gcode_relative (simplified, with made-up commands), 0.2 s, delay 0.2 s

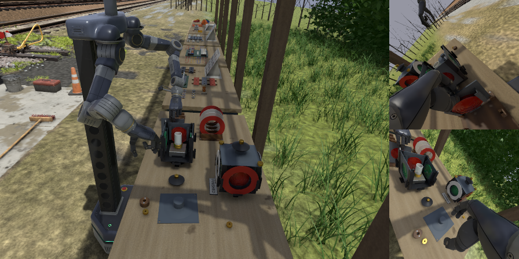R 295 -572 301, 0 0 -100, 87 50 0, 58, tips 15 10 124, 24 83 125, 6 83 125, -10 40 66, -21 39 59. L 341 2 150, 0 -9 -100, 0 100 -9, 0, tips 15 -40 123, 24 -51 125, 6 -51 124, -10 -40 60, -21 -40 54. Base. Camera 480 -1352 841, 0 87 -48, 100 3 5

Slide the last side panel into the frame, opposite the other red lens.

T1 G91 G1 X0.0 Y0.0 Z0.0 A0.0 B0.0 C0.0 S57.2
T2 G91 G1 X0.2 Y0.0 Z1.1
T2 M100 (ring) 0.0 -0.8 -1.4
T2 M100 (little) -0.5 -1.2 -2.1
